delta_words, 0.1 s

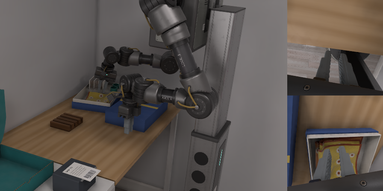R -178 672 1771, -22 97 11, -97 -20 -11, 17. L -15 668 1315, 0 100 0, 46 0 89, 17. Base. Camera 1560, 3 36 93, 100 -7 0

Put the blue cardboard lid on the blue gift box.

R right 1 up 1 near 1 tipaway 0 L right 1 near 1 B500500500
